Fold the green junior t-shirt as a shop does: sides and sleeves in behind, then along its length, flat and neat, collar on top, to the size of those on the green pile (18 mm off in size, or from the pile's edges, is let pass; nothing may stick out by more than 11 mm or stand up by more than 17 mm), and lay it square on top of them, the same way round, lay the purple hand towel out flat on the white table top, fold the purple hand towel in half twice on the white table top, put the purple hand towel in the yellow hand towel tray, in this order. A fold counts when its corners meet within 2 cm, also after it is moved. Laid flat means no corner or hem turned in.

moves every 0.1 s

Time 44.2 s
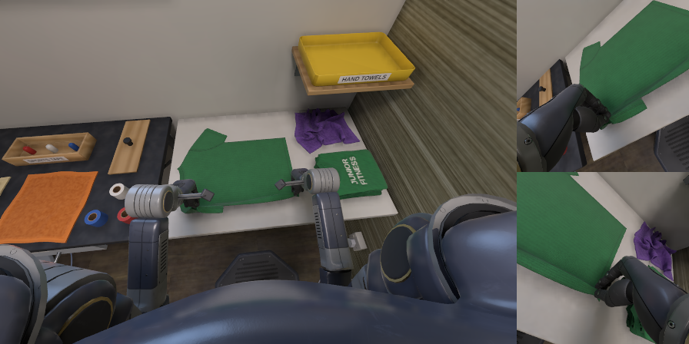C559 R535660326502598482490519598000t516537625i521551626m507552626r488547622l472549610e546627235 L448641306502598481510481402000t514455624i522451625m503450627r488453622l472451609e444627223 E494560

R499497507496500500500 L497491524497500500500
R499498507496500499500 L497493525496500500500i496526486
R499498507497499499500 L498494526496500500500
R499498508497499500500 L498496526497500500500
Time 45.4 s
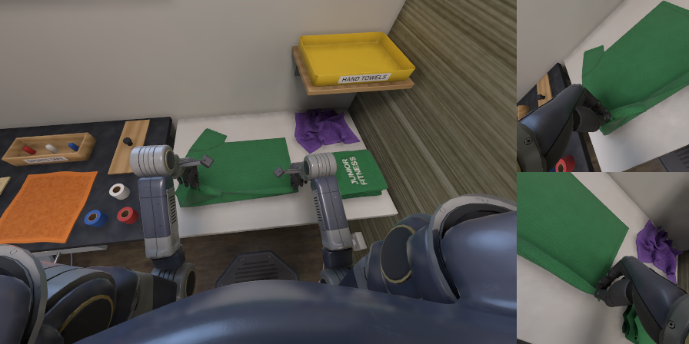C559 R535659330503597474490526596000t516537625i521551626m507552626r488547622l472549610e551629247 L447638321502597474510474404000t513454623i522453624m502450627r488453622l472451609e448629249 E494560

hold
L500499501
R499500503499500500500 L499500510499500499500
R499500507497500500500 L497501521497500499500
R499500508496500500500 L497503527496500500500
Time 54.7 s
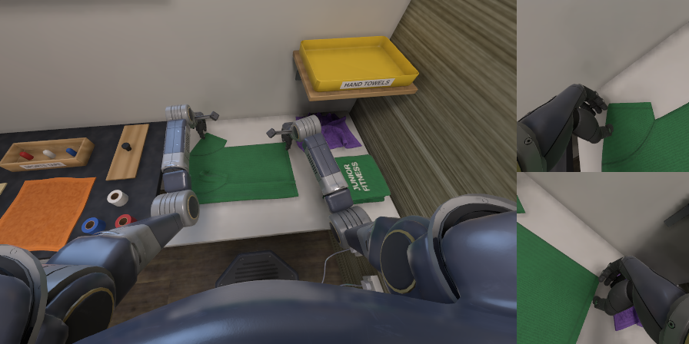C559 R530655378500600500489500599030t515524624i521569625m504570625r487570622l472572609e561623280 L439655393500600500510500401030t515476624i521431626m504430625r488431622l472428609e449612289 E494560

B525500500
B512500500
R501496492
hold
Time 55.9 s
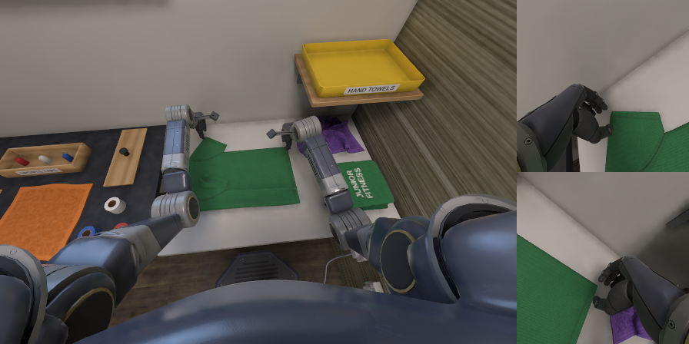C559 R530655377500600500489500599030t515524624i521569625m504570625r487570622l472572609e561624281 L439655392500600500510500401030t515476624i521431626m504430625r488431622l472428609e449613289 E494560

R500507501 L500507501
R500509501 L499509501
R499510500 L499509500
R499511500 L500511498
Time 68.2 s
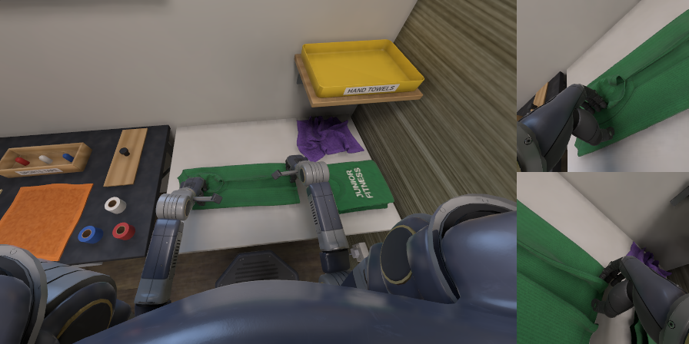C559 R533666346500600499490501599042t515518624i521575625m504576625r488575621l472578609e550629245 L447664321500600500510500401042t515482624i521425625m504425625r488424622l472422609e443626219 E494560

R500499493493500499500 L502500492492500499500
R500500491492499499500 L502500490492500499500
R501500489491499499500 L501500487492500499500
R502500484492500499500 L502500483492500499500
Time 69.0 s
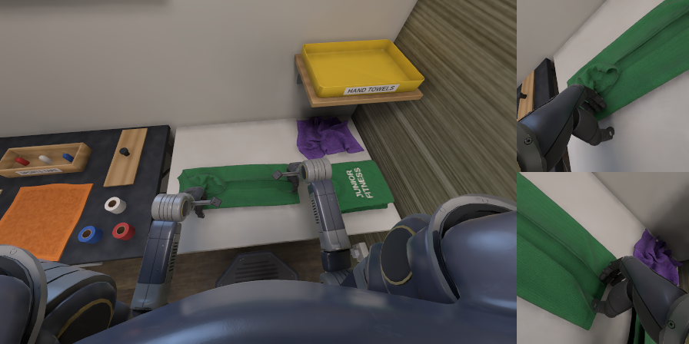C559 R534665334502598481490519598042t515518624i521575625m504576625r488575621l472578609e550629245 L449664309502598482510482402042t515482624i521425625m504425625r488424622l472422609e442625216 E494560

R501485493503500500500 L501486490502500501500
R501483495503500500500 L501484493503500501500
R500483496503500500500 L501485495503500500500
R500489498 L500490497502500500500
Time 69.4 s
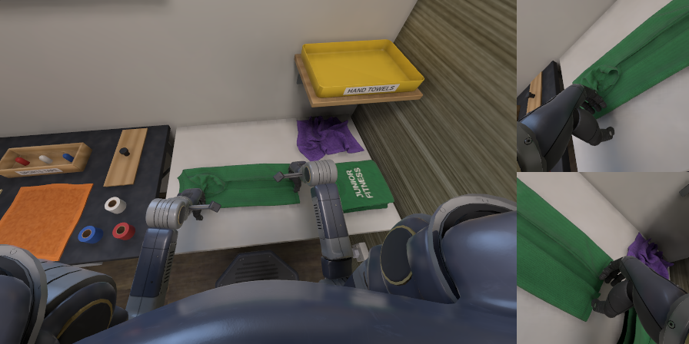C559 R534658332502599486490514598042t515518624i521575625m504576625r488575621l472578609e549629241 L449658306502599486510486402042t515482624i521425625m504425625r488424622l472422609e441623212 E494560

R500496499
hold
hold
hold
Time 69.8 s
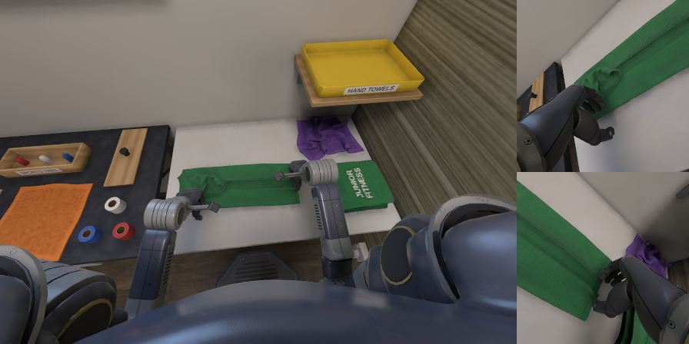C559 R534657332502599486490514598042t515518624i521575625m504576625r488575621l472578609e549629242 L449657305501599486510486401042t515482624i521425625m504425625r488424622l472422609e441623212 E494560

hold
Lt509495501i501492500m500497501
Lt536477495i502477499m499480503r499491501l500498500
Lt551456481i504453488m500460500r498474501l497490499
Lt542440464i505446477m500442488r496447488l491471490
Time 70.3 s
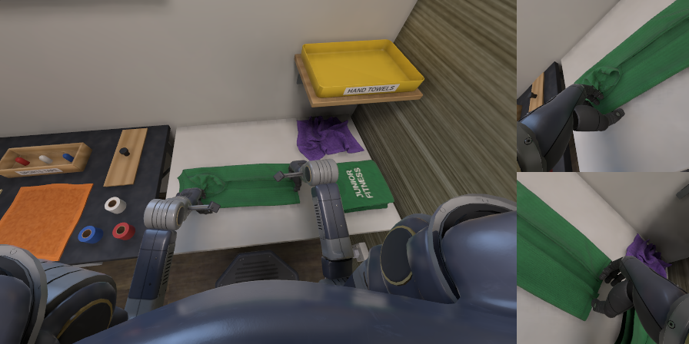C559 R534657332502599486490514598042t515518624i521575625m504576625r488575621l472578609e549629242 L449657305501599486510486401045t560453615i523390620m504395628r486406623l470416609e441623212 E494560

Lt507435455i504460477m501444476r496445478l489463481
Lt489454466i502479484m500469483r497461477l492469480
Lt485476482i501490490
Lt491493497m500493493r500493493l499493493
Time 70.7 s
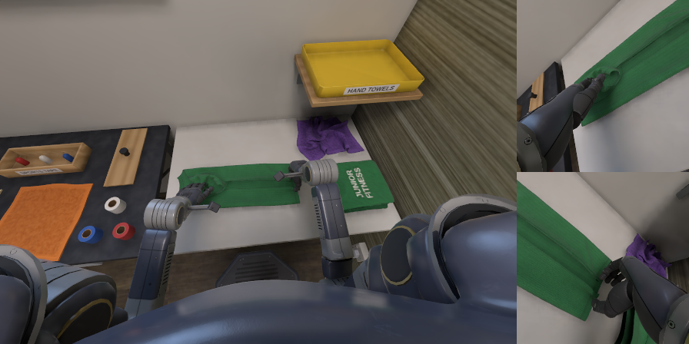C559 R534657332502599486490514598042t515518624i521575625m504576625r488575621l472578609e549629242 L449657305501599486510486401027t558397574i527358598m504353609r482357600l461380588e441623212 E494560

Li500498497r500497497l499497496
L502500502502500500500t498499500
L503500506505500500500t497499500
L504500509507500501500t500500499
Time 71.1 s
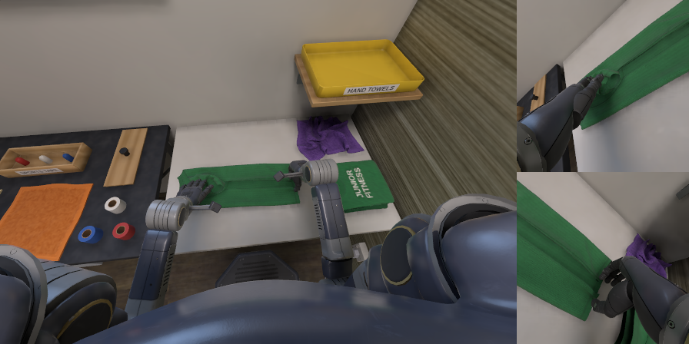C559 R534657332502599486490514598042t515518624i521575625m504576625r488575621l472578609e549629242 L450657308501600491510491401029t555396575i527357597m504347602r483355598l460377585e441623212 E494560

L505501511509500501500
L505502512510500501500
L505503514511500501500
L504505516512500501500
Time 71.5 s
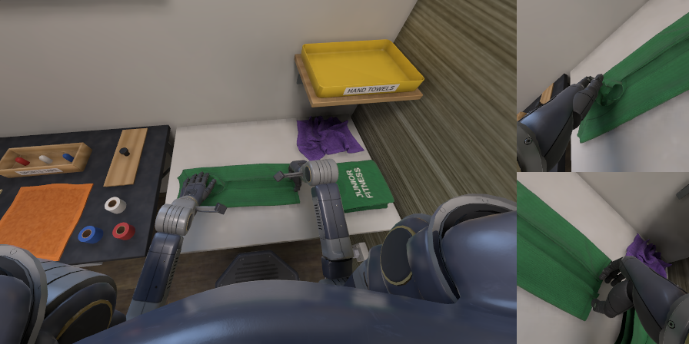C559 R534657332502599486490514598042t515518624i521575625m504576625r488575621l472578609e549629242 L452658315500600507510507401030t556397574i527357597m504347602r483355598l460377585e440622210 E494560

L503507516512500501500t500499500
L502508516513500501500
L501508517513500502500
L501510517511500501500
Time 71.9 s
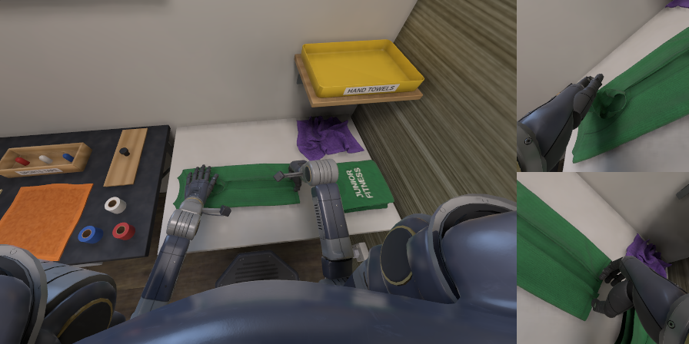C559 R534657332502599486490514598042t515518624i521575625m504576625r488575621l472578609e549629242 L453662323497597525510525404029t556396574i527357597m504347602r483355598l460377585e440621208 E494560

L500512518510500501500
L498517518507500501500
L498522517504500500500
L499522510
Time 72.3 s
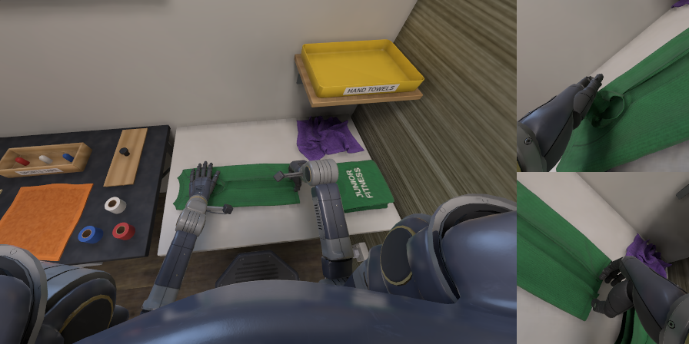C559 R534657332502599486490514598042t515518624i521575625m504576625r488575621l472578609e549629242 L452670331497594533510533406029t556396574i527357597m504347602r483355598l460377585e442623212 E494560

L500519500501500500500
L501515492
L501512487e501496491
L501508486e500496489
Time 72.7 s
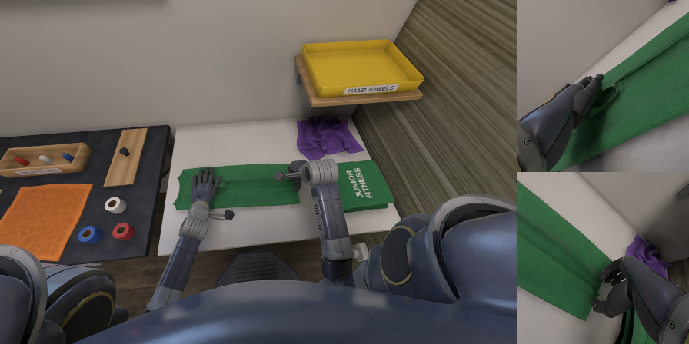C559 R534657332502599486490514598042t515518624i521575625m504576625r488575621l472578609e549629242 L452677328497594534510534406029t556396574i527357597m504347602r483355598l460377585e444623211 E494560

L501503487501500500500e501496490
L501500488
L501500487
L501500485
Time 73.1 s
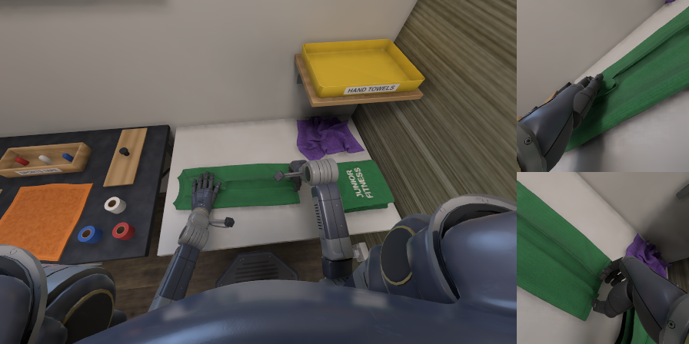C559 R534657332502599486490514598042t515518624i521575625m504576625r488575621l472578609e549629242 L453677323497594534510534407029t556396574i527357597m504347602r483355598l460377585e444620206 E494560

L501500484
L502500484
L502500483
L501500483
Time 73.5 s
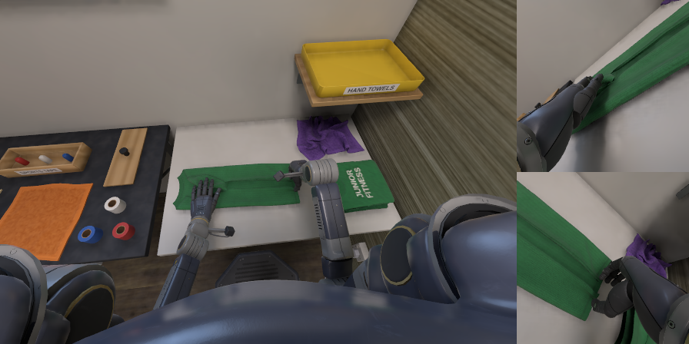C559 R534657332502599486490514598042t515518624i521575625m504576625r488575621l472578609e549629242 L453677316497594534510535407029t556396574i527357597m504347602r483355598l460377585e447617200 E494560

L501500483
L502500483
L502500483
L502500484
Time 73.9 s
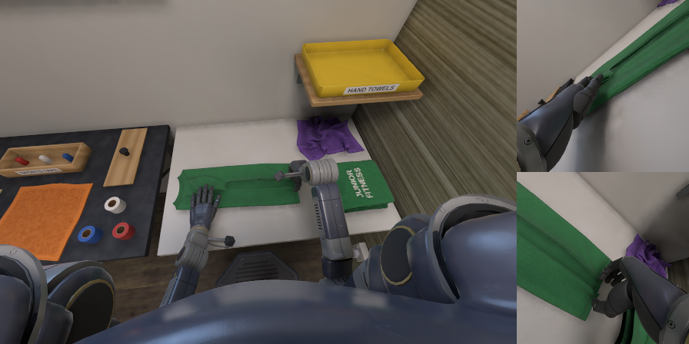C559 R534657332502599486490514598042t515518624i521575625m504576625r488575621l472578609e549629242 L454677308497594534510534407029t556396574i527357597m504347602r483355598l460377585e452612194 E494560

L501499484499500500500
L501494486498500500500
L501488488496500500500
L500485493495500499500
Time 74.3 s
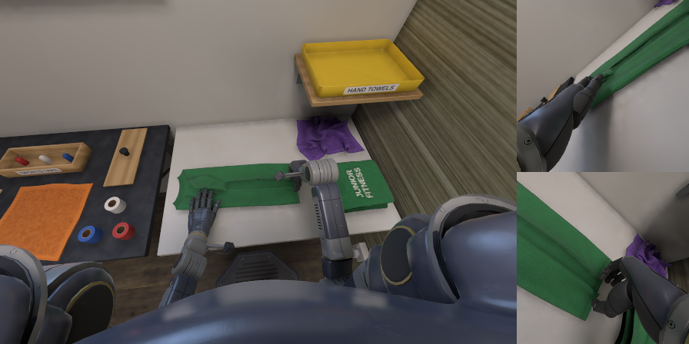C559 R534657332502599486490514598042t515518624i521575625m504576625r488575621l472578609e549629242 L454674303497595530510530405029t556396574i527357597m504347602r483355598l460377585e450608190 E494560

L499485498495500499500
L499485501495500500500
L499484501494500500500
L499485501495500500500
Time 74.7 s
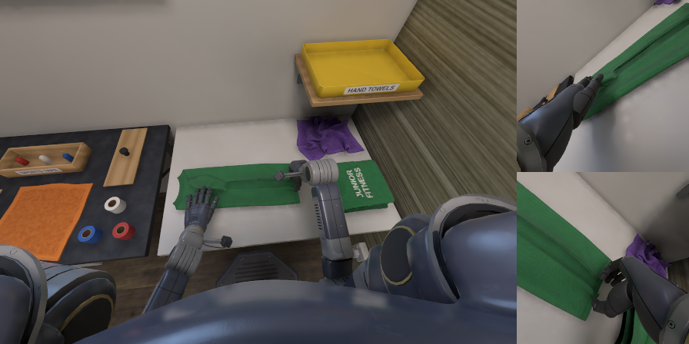C559 R534657332502599486490514598042t515518624i521575625m504576625r488575621l472578609e549629242 L454667303498597522510522403029t556396574i527357597m504347602r483355598l460377585e440609191 E494560

L499485502496500500500
L498486503496500500500
L499487502496500499500e489505509
L499488502496500499500
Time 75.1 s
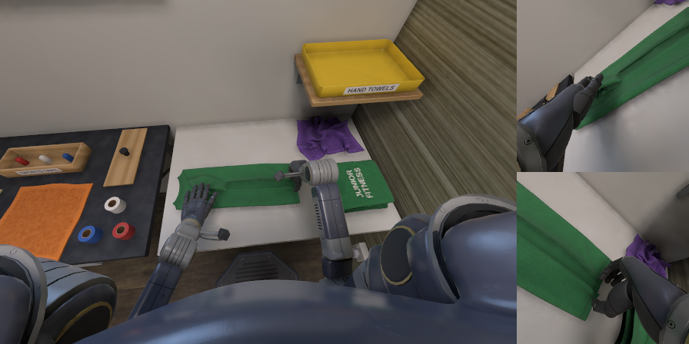C559 R534657332502599486490514598042t515518624i521575625m504576625r488575621l472578609e549629242 L453661304499599516510516402029t556396574i527357597m504347602r483355598l460377585e435611194 E494560

L498489502497500500500
L499493501
hold
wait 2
Lt507505503i499503504m500501501
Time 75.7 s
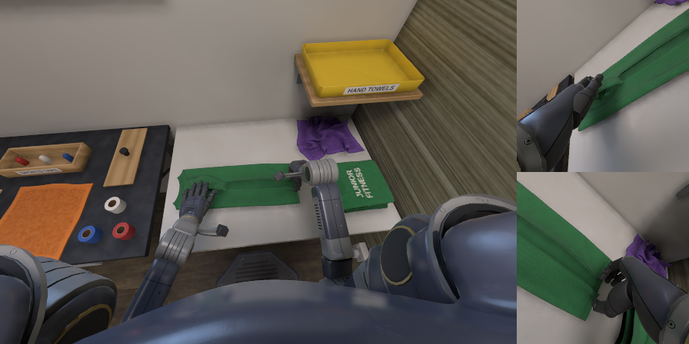C559 R534657332502599486490514598042t515518624i521575625m504576625r488575621l472578609e549629242 L453659304499599514510514402029t556396574i527357597m504347602r483355598l460377585e434612196 E494560

Lt521527517i498511512m500510509r501504504l500501501
Lt518557535i496526522m500523517r502515513l502502503
Lt489582545i496528521m500535519r504525519l506508510
Lt443591533m500535513r504529518l510514514
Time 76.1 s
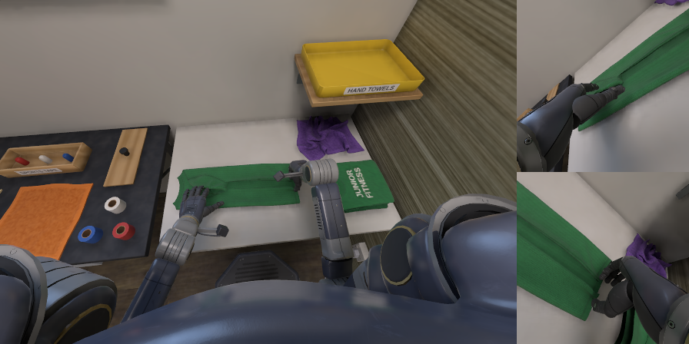C559 R534657332502599486490514598042t515518624i521575625m504576625r488575621l472578609e549629242 L453659304499599514510514402058t575447608i523379617m504370619r485369610l462380588e434612196 E494560

Lt447563516i498515507m500523506r503521511l509515513
Lt462535501m500511502r501514505l505508507
Lt485512497l502505504
hold
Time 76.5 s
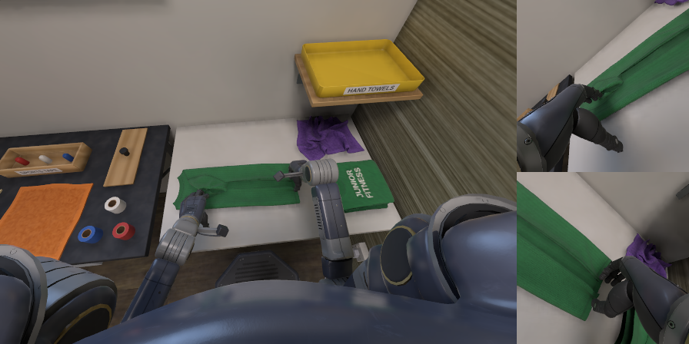C559 R534657332502599486490514598042t515518624i521575625m504576625r488575621l472578609e549629242 L453659304499599514510514402096t519510624i521394624m504393625r487392621l470394601e434612196 E494560

hold
R500499497501497501500r500498500l500497500 L505496507499503500500t499490501i500511501m500506500r500507500l501505503
R500498495502493501500t500510499i500496500m500498500 L510494514498506500500t499483501i500517501m500512500r500513500l501509505
R501498495502491501500t500503500i500498500 L513492517498508500500t499484501i500515501m500512500r500513500
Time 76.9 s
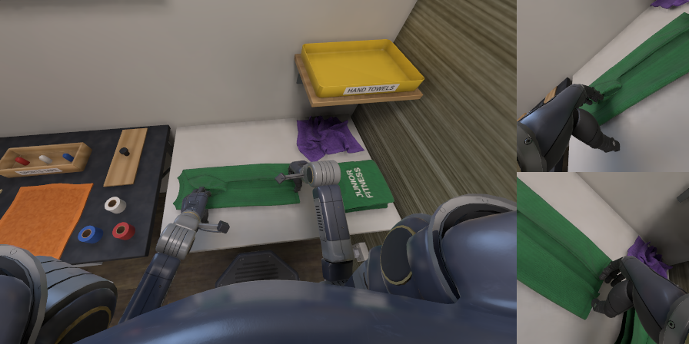C559 R534656331502599487485513598040t515520624i521574625m504575625r488574621l472575609e548628240 L455658308499599513506513401086t515503624i521405625m504399625r487400621l472400604e433615200 E494560

R501498495501489501500t500510499i500495500m500497500 L513492518498508501500t500487500i500513500m500512500r500513500l501509504
R501497494502488501500t502521494i500489498m500493499e492498495 L516491520498509501500t500487500i500513500m500512500r500513500l500510503
R501497493502487501500t500497501i500500501m500499501 L518491521498510500500t500486500i500512500m500512500r500513500l500511502
R501498493502486501500i500504501 L519491522498511500500t500489500i500510500m500512500r500512500l500512501
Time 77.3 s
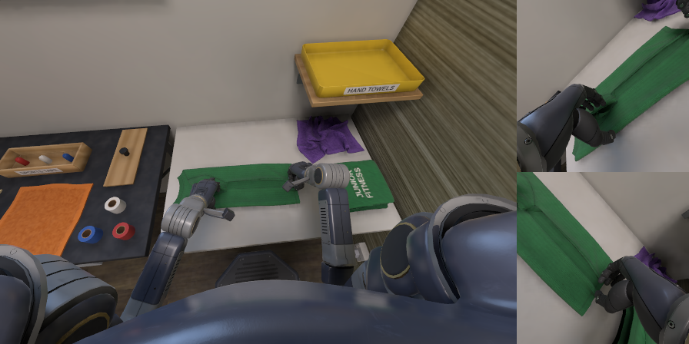C559 R535655329502600490467510594017t516536621i521566624m504570624r488573621l472575609e546628238 L462654316500600510492510401053t515485624i521421625m504415625r487417621l472413609e435623213 E494560

R500498492503486501500 L520491523497512501500t500497500i500505500m500512500r500510500l500512500
R501498492503485502500m500501500 L522491524497513501500t500499500i500504500m500505500r500505500l500505500
R501499493502484502500 L524492524497513500500t500498500m500505500r500503500l500504500
R500499493502483501500 L524493523497514500500t500496500i500503500m499500500l500502500
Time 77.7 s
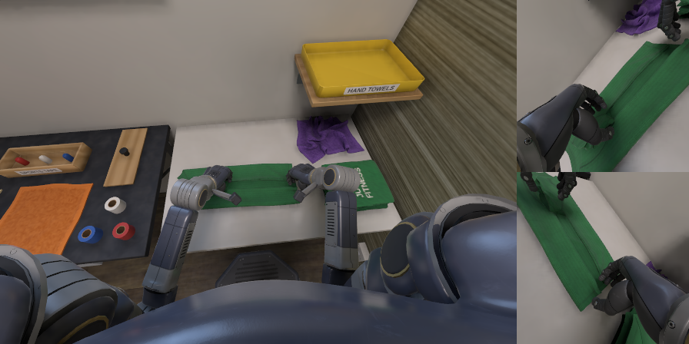C559 R535655326502600495446505584036t515522625i521573626m504573625r488573621l472575609e544627236 L472651327501600505473505404040t515481624i521427625m504425625r487426621l472423609e442629231 E494560

R500499493503483501500 L525494522497514501500t501485497i500508498m500504499
R501499493503482502500 L527496521498514501500t500497500i500502500m500501500
R500499493503482502500 L529497519498515500500t500503500i500497500m500502500
R500500494502482501500 L529499517499515500500i500495501
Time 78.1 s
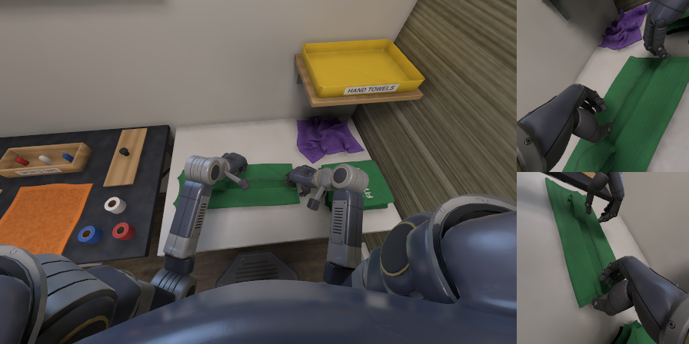C559 R535655323500600500425500566036t515521625i521573626m504573625r488573621l472575609e544628238 L484649336500600500451500413031t515475624i521430625m504427625r487427621l472425609e449629247 E494560

R500501494500483500500 L529500516500515500500
R499501495500483500500 L529501516500516500500
R499501496500483500500 L529501515500516499500
R499501496500484500500 L529502514500515499500
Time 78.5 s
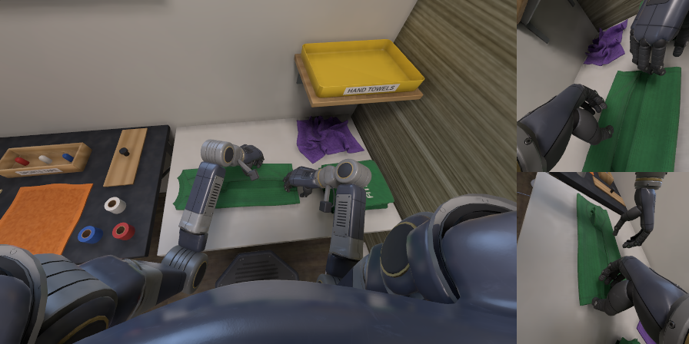C559 R534655322500600500410500544036t515521625i521573626m504573625r488573621l472575609e547629242 L497650344500600499432499427036t515479624i521428625m504428625r487427621l472425609e455627259 E494560

R498501496500485500500 L529502514501514500500
R498502496500486500500 L529503512501514500500
R498502496500487500500 L528504511500514499500
R498502497500488500500 L527505510500513499500
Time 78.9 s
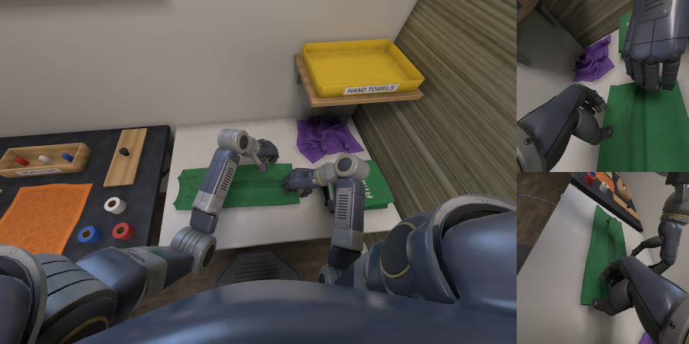C559 R534656320500600501403500524036t515521625i521573626m504573625r488573621l472575609e549629247 L509652350500600499417499444036t515479624i521428625m504428625r487427621l472425609e460623269 E494560

R498502498499489500500 L526505508501512500500
R498502498500490500500 L524505507501512500500
R498501498500492500500 L523505506500511499500
R499500499500495500500 L521505504500510499500
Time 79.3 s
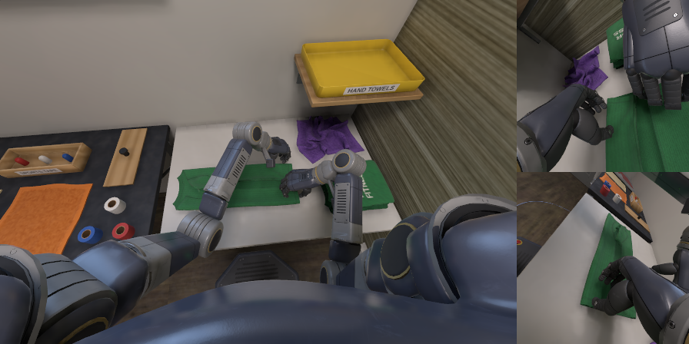C560 R533657320500600500400500509036t515521625i521573626m504573625r488573621l472575609e551630250 L521654353500600499409500460036t515479624i521428625m504428625r487427621l472425609e464618278 E494560

L519506503501509500500
L517506502501508500500
L515504501500507499500
L508502500
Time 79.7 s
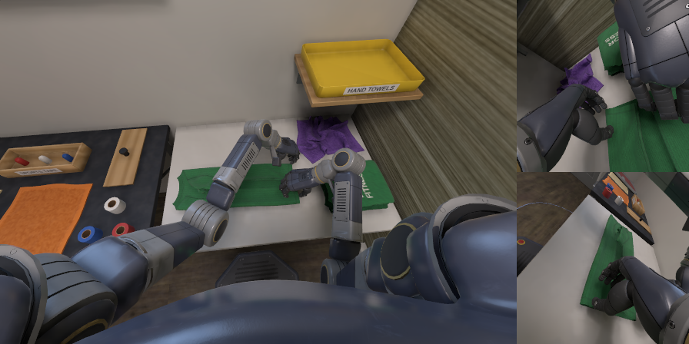C560 R533657320500600500400500507036t515521625i521573626m504573625r488573621l472575609e551630250 L529657355500600500404500472036t515479624i521428625m504428625r487427621l472425609e467614283 E494560

L502500500
hold
hold
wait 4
L498499499
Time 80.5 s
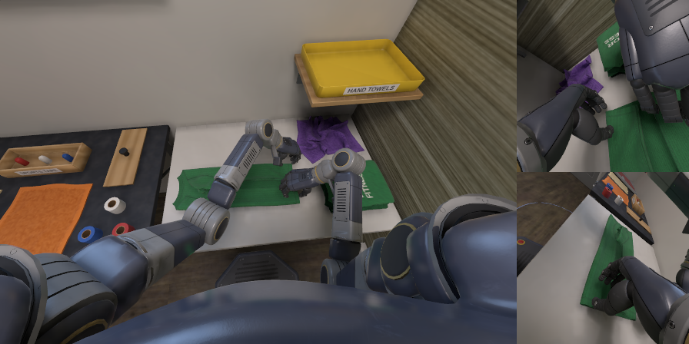C560 R533657320500600500400500507036t515521625i521573626m504573625r488573621l472575609e551630250 L529657355500600500404500472036t515479624i521428625m504428625r487427621l472425609e468614283 E494560

hold
hold
hold
R499503499 L500503499
R499506499 L500506499
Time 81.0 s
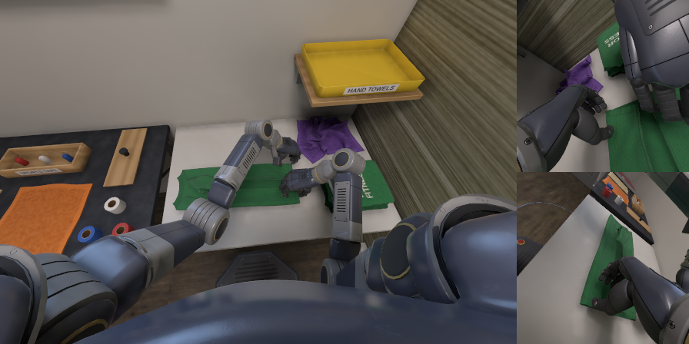C560 R533658320500600500400500507036t515521625i521573626m504573625r488573621l472575609e551630250 L529658355500600500404500472036t515479624i521428625m504428625r487427621l472425609e468614283 E494560

R500509498 L500509499
R500511498 L499510499
R500512499 L499511499
R500511500 L499512499
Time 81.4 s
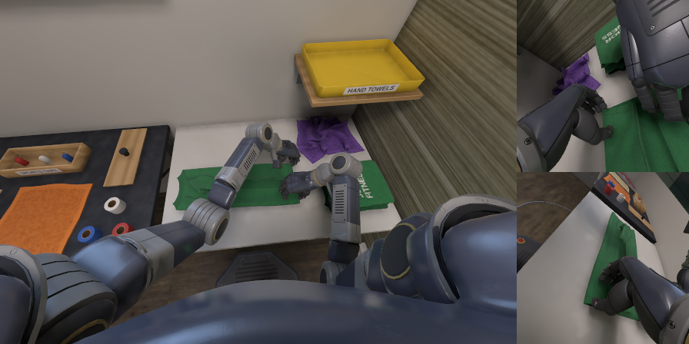C560 R533663319500600500400500507036t515521625i521573626m504573625r488573621l472575609e550629249 L529662355500600500404500472036t515479624i521428625m504428625r487427621l472425609e468614283 E494560

R499511499 L500512499
R499511499 L500511499
R499509499 L500508499
R500507499 L500506499
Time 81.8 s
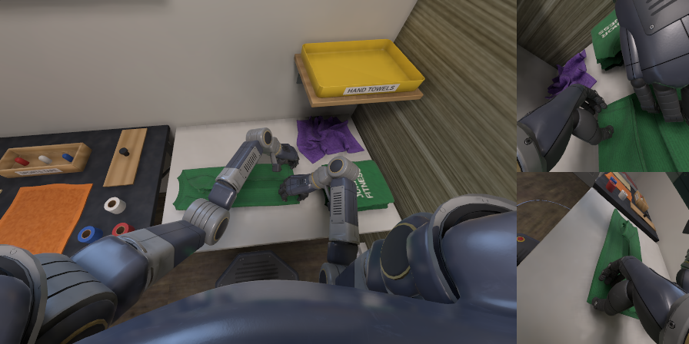C560 R533667320500600500400500507036t515521625i521573626m504573625r488573621l472575609e550629248 L529667355500600500404500472036t515479624i521428625m504428625r487427621l472425609e468614283 E494560

L499504499
L499502499
hold
Rt500499500 Lt500500501m500499501
R499502499t500506500i500495500m500496500r500496500l500495500 Lt500496500i500503500m500503500r500504500l500504500
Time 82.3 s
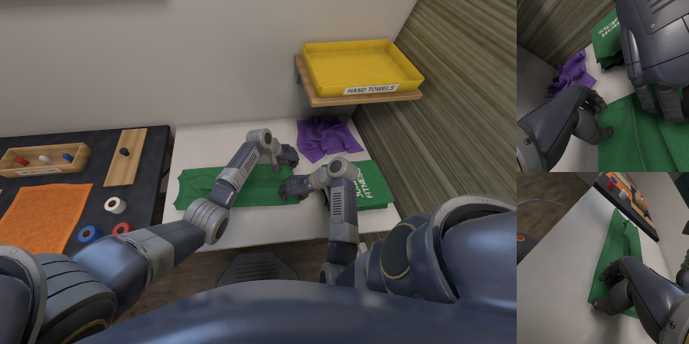C559 R533668320500600500400500507036t515521625i521573626m504573625r488573621l472575609e550629248 L530668356501600500404501472036t515479624i521428625m504428625r487427621l472425609e468614283 E494560

Ri500494500m500495500l500494500 L498501499t500495500i500504500m500504500r500505500l500505500
R498502499i500494500m500495500r500496500l500494500 L497502498t500494500i500504500m500505500r500505500l500505500
R497502499t500506500i500494500m500495500r500496500l500495500 L496502498i500504500m500504500r500505500l500505500
R496502499t500506500i500494500m500495500r500496500l500495500 L496501498t500496500i500504500m500504500r500505500l500505500
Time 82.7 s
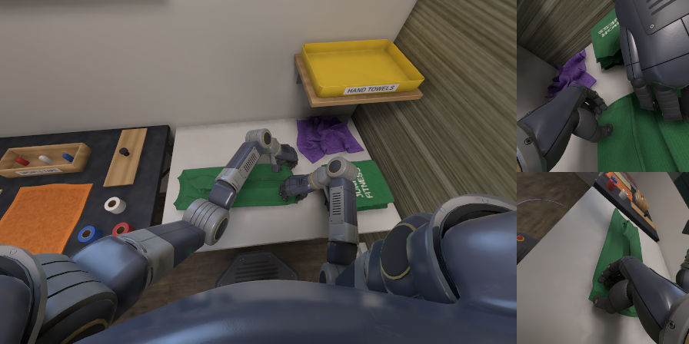C559 R533668320500600500400500507025t515526625i521567626m504567625r488568621l472568609e550629248 L529668356501600500404501472027t515474624i521432625m504433625r487432621l472431609e467614283 E494560

R496502499t500506500i500493500m500495500r500496500l501495500 L496502498t500495500i500504500m500504500r500505500l500506500
R497502499t500507500i500493500m500495500r500496500l501495500 L496502498t500495500i500504500m500504500r500505500l501506500
R497502499t501507499i500493499m500495500r500496500l500495500 L496502498t500495500i500504500m500504500r500505500l501506500
R497502499t501507499i500492499m500495500r500496500l500496500 L496502498t500495500i500504500m500504500r500505500l500506500
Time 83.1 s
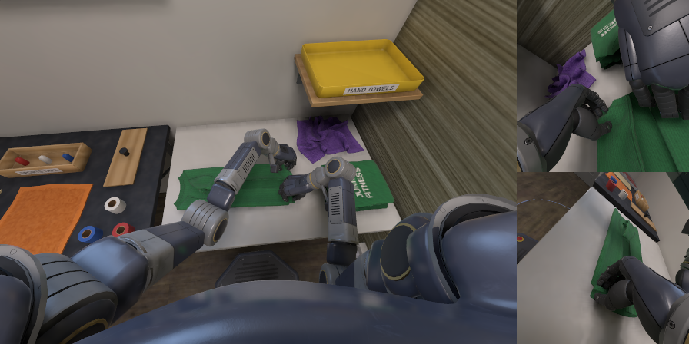C559 R531668320500600500400500507013t514532625i521559626m504561625r488563621l473561609e550629248 L528668355501600500404501472017t515469625i521437625m504438625r487439621l473438609e467614283 E494560

R497502499t501507499i500493499m500495500r500496500l500495500 L496502498t500495500i500505500m500504500r500505500l500505500
R497502499i500493500m500494500r500496500l500495500 L496502498t500495500i500505500m500504500r500505500l500505500
R497502499t500501500i500492499m500494500r500496500l500495500 L496502498t500494500i500505500m500505500r500505500l500506500
R497502499i500491498m500494499r500496500l500495500 L496502498t500494500i500505500m500505500r500505500l500506500
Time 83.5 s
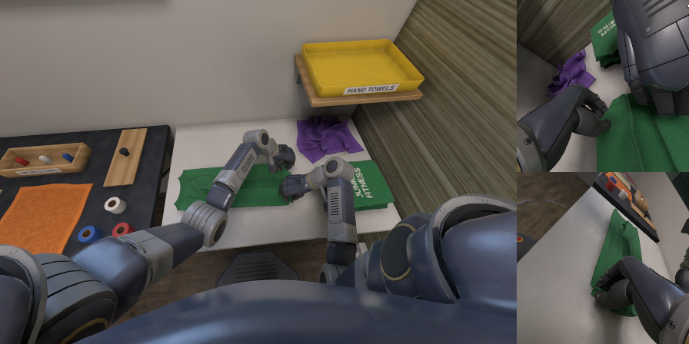C559 R530668320500600500400500507005t514535625i521554627m504555626r488558621l472555609e550629248 L527668355501600500404501472008t515465625i521441626m504442625r487445622l472445609e466615282 E494560

Rm500493499r500496500l500495500 Lt500493499i500506500m500505500r500505500l500506500
Rm500494499r500496500l500495500 Lt500492500i500507500m500505500r500505500
Rt501502499m500494499r500496500 Lt500493499i500508499m500506499r500505500
Rt503521493i498489496m501495497r500492500 Lt501496498i500504498m500507499
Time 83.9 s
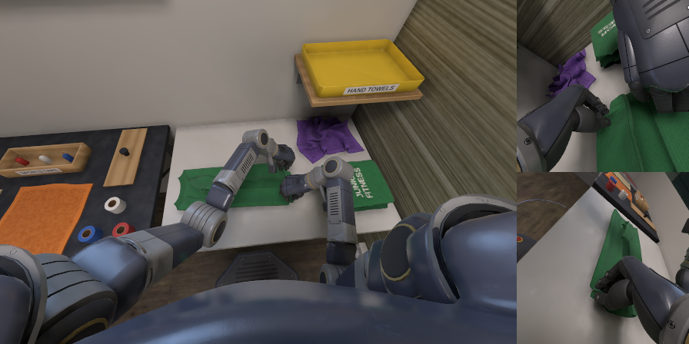C559 R530668320500600500400500507003t514532625i521550626m503550626r488553621l472550609e550629248 L527668355501600500404501472003t514463626i521445627m504446627r487451622l472451610e466615282 E494560

Rt505537483i497481491m501492494 Lm500508499
Rt507548473i497474486m502489492 Lt502476492i499514495m501506497
Lt505459482i498523491m501509494
Lt507448470i497529486m502512491
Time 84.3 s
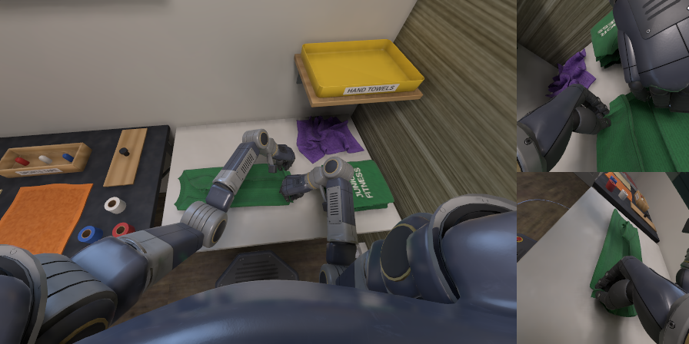C559 R530668320500600500400500507000t513536624i521550625m501551625r487547622l472549609e550629248 L527668355501600500404501472001t514463626i522447626m504447626r487453622l472451609e466615282 E494560

Rm504487493
Ri496473485 Li497529485m503514492
Li497530485
Rt508545474
hold
Rm504486493
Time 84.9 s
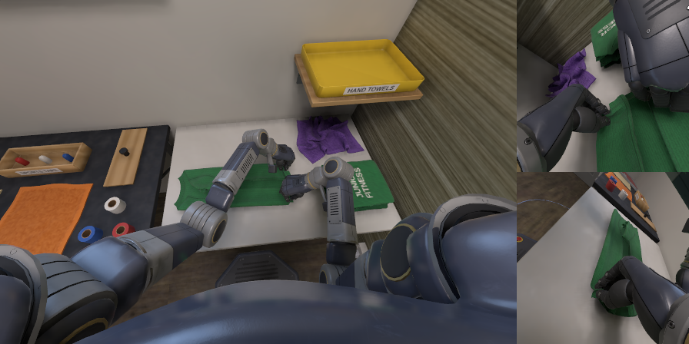C559 R530668320500600500400500507000t513538624i522550625m501551625r487547622l472549609e550629248 L527668355501600500404501472000t514461626i522446627m501447626r487452622l472451609e466615282 E494560

R499501499 L498502498
R498492499500500499500 L497493498e502501498
R497481498500500498500 L496481498500500499500e502501497
R496474498500500497500 L496474499501500498500t507451471
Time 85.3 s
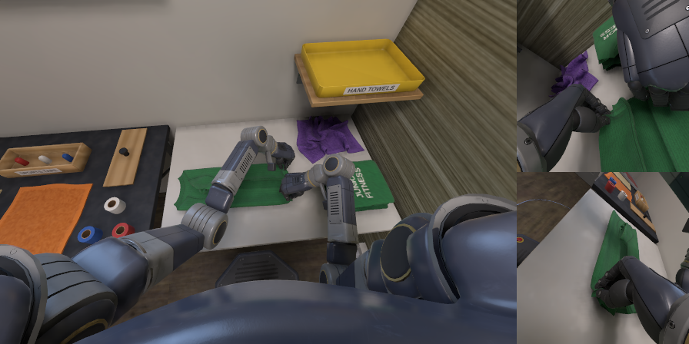C560 R529663319502600500400502507000t513539624i522550625m502551626r488547621l472549609e550630248 L526663354502600500404502472000t515460625i522446627m501447626r487453622l472451609e467616281 E494560

R494473498500500497500 L494473499501500497500t507452471
R492474499501500498500 L492474498500500497500
R491474499501500498500 L490474499500500498500
R489475498500500498500 L489475499500500498500
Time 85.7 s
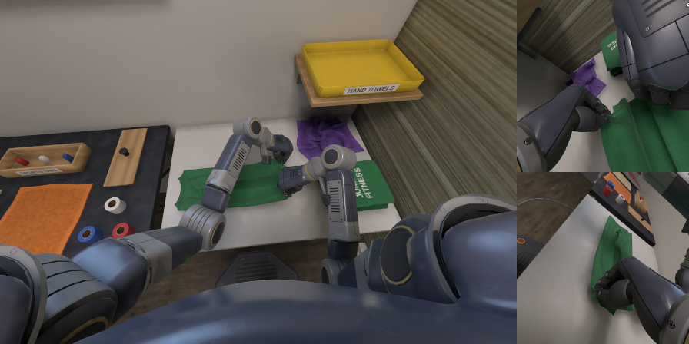C560 R526651319506600501400505507000t513539624i522550625m502551626r488547621l472549609e552630251 L522651354505600501404505472000t514459625i522446627m501447626r487453622l472451609e465616280 E494560

R487476498500500498500 L487476498500500497500
R485477498500500498500 L485477498
R484477498500500497500 L484478498500500498500
R482478498 L483478498500500497500
